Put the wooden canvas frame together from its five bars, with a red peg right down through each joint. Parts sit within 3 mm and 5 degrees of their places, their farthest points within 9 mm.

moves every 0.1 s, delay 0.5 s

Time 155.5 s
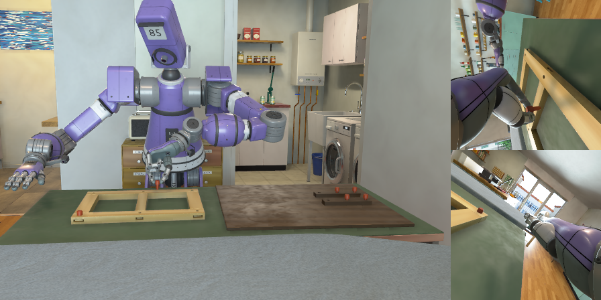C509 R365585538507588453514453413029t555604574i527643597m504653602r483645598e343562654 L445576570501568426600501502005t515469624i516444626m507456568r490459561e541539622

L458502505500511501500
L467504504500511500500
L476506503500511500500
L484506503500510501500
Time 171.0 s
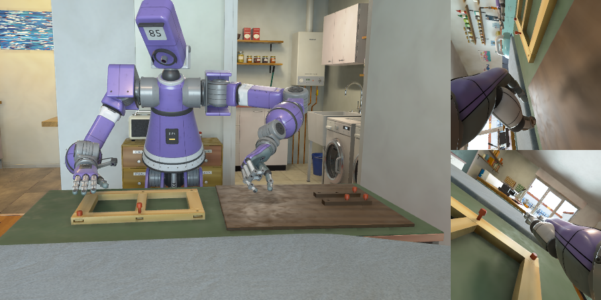C509 R410585529512588454522453415029t555604574i527643597m504653602r483645598e370575637 L531574544530566431591502541019t514477624i515429625m506457574r490460566e568517650

R546499476500495500500 L553501511501493500500
R546498477499495500500e527478473 L551502510501493500500
R545499477499494500500e526474473 L547503510500493499500
R539504478500495500500 L540505509500493499500
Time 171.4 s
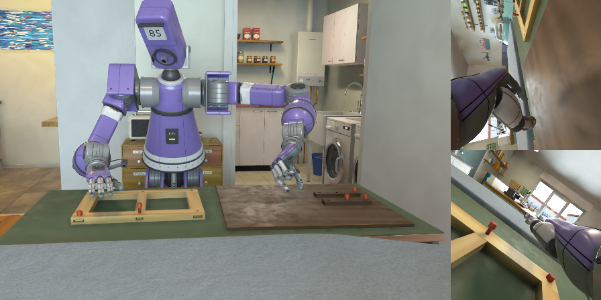C509 R424585522515588455527453416029t555604574i527643597m504653602r483645598e379573629 L554575549537566435586502551019t514477624i515429625m506457574r490460566e571514659

R532510483500496500500 L532508507501493500500
R520512489 L523509505501494500500
R507513496 L513508503500495499500
R501508499 L505504502
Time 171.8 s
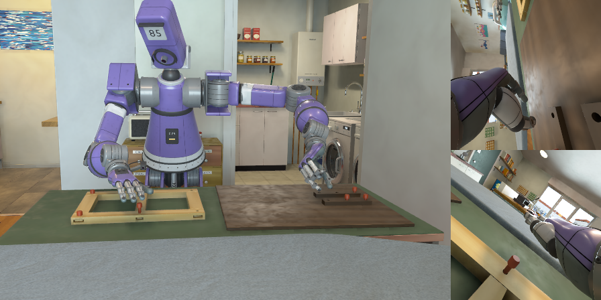C509 R444585512518588457534453419029t555604574i527643597m504653602r483645598e392566617 L577575554543567440580501560019t514477624i515429625m506457574r490460566e573516665

R500503500
hold
hold
R500505500 L500504500t501498500i500501500
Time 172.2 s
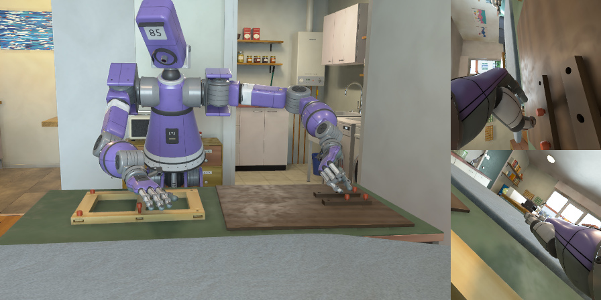C509 R458589504520588458539453421029t555604574i527643597m504653602r483645598e404557609 L593579558550568446573500568019t514477624i515429625m506457574r490460566e573517666

R500510501 L500508500t501496500i500504500
R501513501 L500509500
R501513501 L500508500t500497500i500504500
R500512500499500499500 Lt500497500i500504500
